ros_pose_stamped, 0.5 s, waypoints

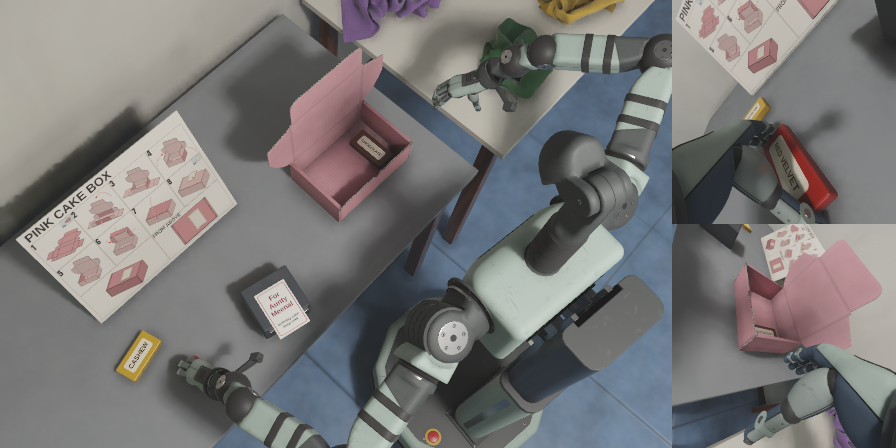R 469 -233 154, 0 -1 -100, 67 74 -1, 81, tips 13 -11 103, 17 89 104, 3 89 106, -11 90 102. L 340 589 9, -1 0 -100, -92 -40 1, 81, tips 13 21 97, 18 -96 100, 3 -95 102, -10 -96 98. Base. Camera -32 560 1585, 28 -25 -93, -62 -79 2
right_pose: {position: {x: 0.4688, y: -0.2330, z: 0.1540}, orientation: {x: -0.360, y: -0.933, z: 0.005, w: 0.000}}
right_gripper: {position: 0.0806}
right_thumb: {thumb_x: 0.0129, thumb_y: -0.0105, thumb_z: 0.1032}
right_index: {index_x: 0.0175, index_y: 0.0891, index_z: 0.1041}
right_middle: {middle_x: 0.0034, middle_y: 0.0890, middle_z: 0.1056}
right_ring: {ring_x: -0.0106, ring_y: 0.0901, ring_z: 0.1022}
left_pose: {position: {x: 0.3399, y: 0.5887, z: 0.0088}, orientation: {x: 0.836, y: -0.549, z: -0.002, w: 0.002}}
left_gripper: {position: 0.0806}
left_thumb: {thumb_x: 0.0130, thumb_y: 0.0206, thumb_z: 0.0974}
left_index: {index_x: 0.0179, index_y: -0.0960, index_z: 0.1001}
left_middle: {middle_x: 0.0034, middle_y: -0.0954, middle_z: 0.1018}
left_ring: {ring_x: -0.0103, ring_y: -0.0959, ring_z: 0.0985}
base: {forward: 0.0000, left: 0.0000, turn_left: 0.000}

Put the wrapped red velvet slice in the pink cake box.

right_pose: {position: {x: 0.4692, y: -0.2325, z: 0.1540}, orientation: {x: -0.360, y: -0.933, z: 0.005, w: 0.001}}
right_thumb: {thumb_x: 0.0132, thumb_y: -0.0104, thumb_z: 0.1037}
right_index: {index_x: 0.0174, index_y: 0.0893, index_z: 0.1040}
right_middle: {middle_x: 0.0034, middle_y: 0.0892, middle_z: 0.1056}
right_ring: {ring_x: -0.0108, ring_y: 0.0897, ring_z: 0.1017}
left_pose: {position: {x: 0.3405, y: 0.5891, z: 0.0328}, orientation: {x: 0.836, y: -0.549, z: -0.002, w: 0.003}}
left_thumb: {thumb_x: 0.0121, thumb_y: 0.0185, thumb_z: 0.0985}
left_index: {index_x: 0.0179, index_y: -0.0874, index_z: 0.1040}
left_middle: {middle_x: 0.0034, middle_y: -0.0933, middle_z: 0.1024}
left_ring: {ring_x: -0.0109, ring_y: -0.0952, ring_z: 0.0985}
